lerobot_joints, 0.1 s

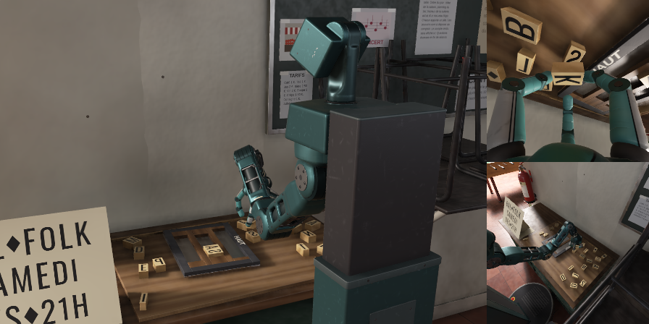R joints 7 44 83 -33 -107 -108, 626 -100 88, 24 11 -96, -3 99 11, 49, tips 0 -35 153, 30 17 153, -25 14 151. Torso joints 534. Base. Camera -847 669 765, 86 -43 -28, -45 -89 1
{"j1.pos": 6.5, "j2.pos": 44.1, "j3.pos": 83.4, "j4.pos": -33.3, "j5.pos": -106.6, "j6.pos": -108.1, "grip.pos": 33, "thumb_x.pos": 0.0, "thumb_y.pos": -35.0, "thumb_z.pos": 152.7, "index_x.pos": 30.1, "index_y.pos": 17.4, "index_z.pos": 153.0, "middle_x.pos": -25.0, "middle_y.pos": 14.5, "middle_z.pos": 151.1, "t1.pos": 533.6, "forward.pos": 0.0, "left.pos": 0.0, "turn_left.pos": 0.0}

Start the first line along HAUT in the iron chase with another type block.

{"j1.pos": -1.2, "j2.pos": 51.8, "j3.pos": 65.9, "j4.pos": -42.0, "j5.pos": -110.3, "j6.pos": -82.9, "grip.pos": 23, "thumb_x.pos": 0.0, "thumb_y.pos": -30.2, "thumb_z.pos": 151.9, "index_x.pos": 23.6, "index_y.pos": 13.7, "index_z.pos": 151.7, "middle_x.pos": -25.0, "middle_y.pos": 14.3, "middle_z.pos": 151.2, "t1.pos": 533.6, "forward.pos": 0.2, "left.pos": 0.0, "turn_left.pos": 0.0}
